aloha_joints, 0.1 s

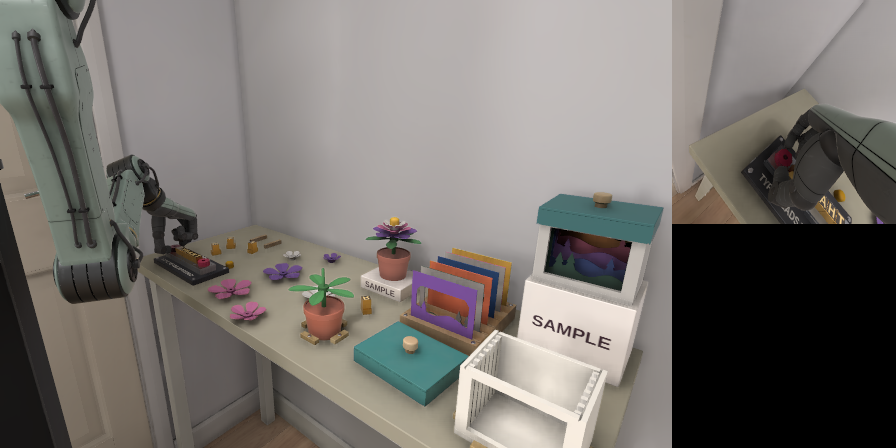R joints -96 2 111 -23 -84 38, 90 486 30, 0 -1 -100, 57 82 -1, 19, tips 21 29 129, 24 83 131, 8 52 85, -13 50 75. Torso joints 658. Base. Camera 347 -583 419, 16 94 -30, 98 -17 -1
[-1.684, 0.028, 1.933, -0.405, -1.469, 0.658, 0.17, 0.021, 0.029, 0.129, 0.024, 0.083, 0.131, 0.008, 0.052, 0.085, -0.013, 0.050, 0.075, 0.658, 0.000, 0.000, 0.000]

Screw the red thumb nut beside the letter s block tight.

[-1.628, -0.003, 1.966, -0.280, -1.380, 0.433, 0.15, 0.022, 0.032, 0.129, 0.023, 0.079, 0.131, 0.008, 0.053, 0.090, -0.013, 0.048, 0.080, 0.658, 0.000, 0.000, 0.000]
